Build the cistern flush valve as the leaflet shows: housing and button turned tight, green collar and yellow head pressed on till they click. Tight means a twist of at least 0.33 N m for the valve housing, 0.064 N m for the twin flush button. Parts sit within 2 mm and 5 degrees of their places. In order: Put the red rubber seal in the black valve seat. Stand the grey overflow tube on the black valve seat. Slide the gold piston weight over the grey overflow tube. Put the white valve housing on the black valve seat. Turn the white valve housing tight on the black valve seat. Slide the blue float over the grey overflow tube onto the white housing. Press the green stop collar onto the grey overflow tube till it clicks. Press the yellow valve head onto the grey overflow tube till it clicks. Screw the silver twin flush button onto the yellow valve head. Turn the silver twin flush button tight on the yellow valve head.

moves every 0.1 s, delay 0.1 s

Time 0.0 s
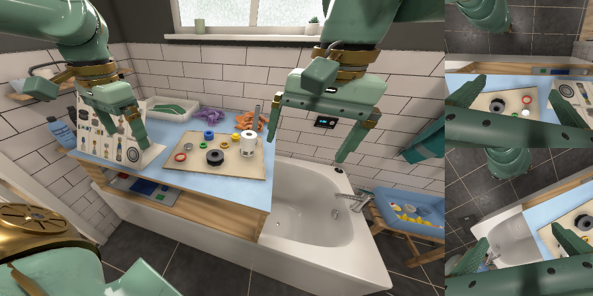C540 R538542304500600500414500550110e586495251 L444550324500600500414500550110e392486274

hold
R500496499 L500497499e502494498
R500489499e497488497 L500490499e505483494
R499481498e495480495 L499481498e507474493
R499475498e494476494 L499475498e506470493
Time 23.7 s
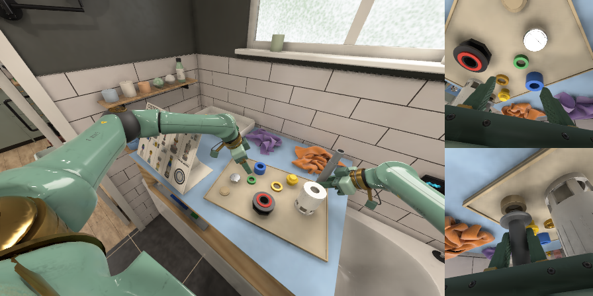C540 R598619345456574551425501434027e606565248 L527610360544590503491501600078e434547336

R492479504
R482482511
R471486516
R461491514
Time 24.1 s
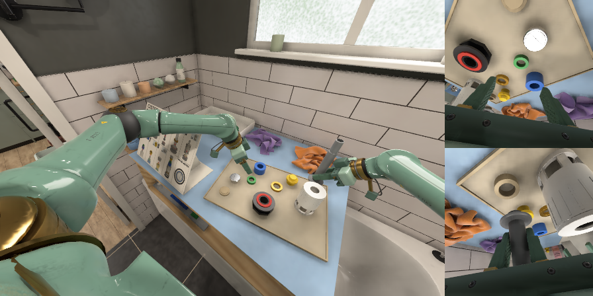C540 R593610349456574551425500434027e607560249 L527610360544590503491501600078e434547336

R454495508
R451496497
R451496487e509493494
R453497479
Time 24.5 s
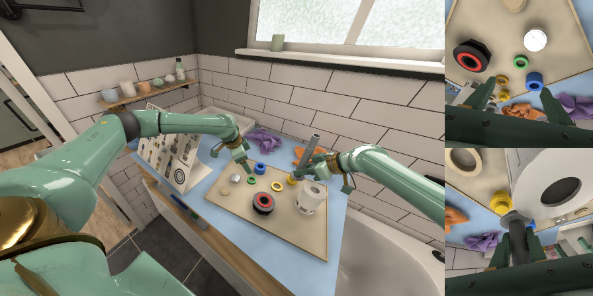C540 R574608351456574551425500434027e605559251 L527610360544590503491501600078e434547336

R453497475
R454497473
R455499471
R459503473
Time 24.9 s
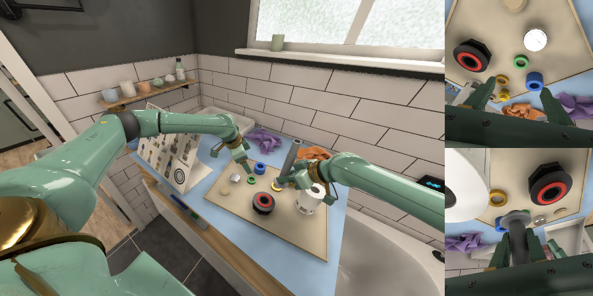C540 R554607341456574551425500434027e609555249 L527610360544590503491501600078e434547336

R463508476
R474511483500500500500
R485512490
R494508495
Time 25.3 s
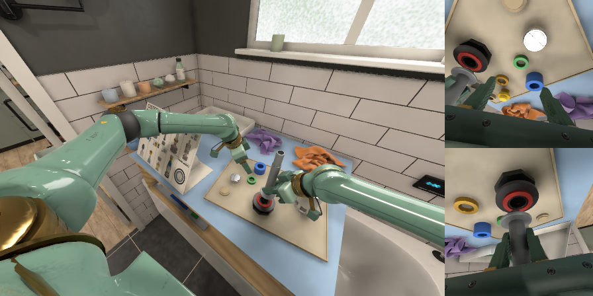C540 R540611332456574551425500434027e609555249 L527610360544590503491501600078e434547336

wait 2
R500499500
hold
R500502500
R500504499
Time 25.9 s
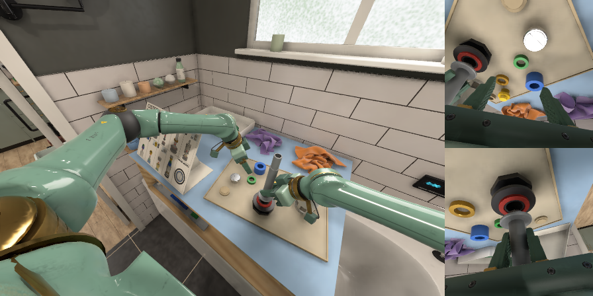C540 R539612332456574551425500434027e608557249 L527610360544590503491501600078e434547336

R499505498
R499505498499500500500e499499501
R500506499
R500505500
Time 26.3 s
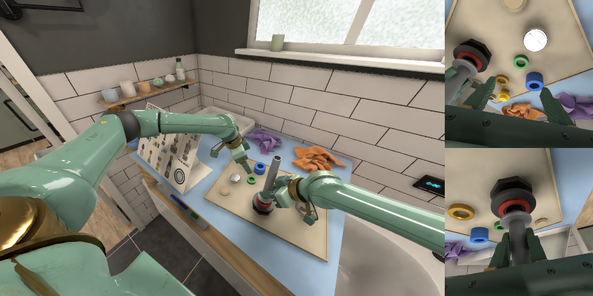C540 R539615331456574550425500434027e608558249 L527610360544590503491501600078e434547336

R500506499
R500505499
R500505499
R500505500
